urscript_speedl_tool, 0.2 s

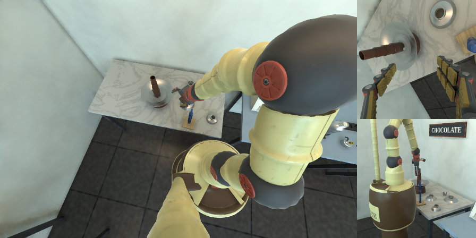R 2 726 421, -33 86 38, 61 50 -61, 88. Camera 1071, 0 93 36, 100 0 0

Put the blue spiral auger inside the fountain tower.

speedl(in_tool([-0.009, 0.058, -0.052, -0.10, 0.30, -0.62]), a=5)
rq_move(84)
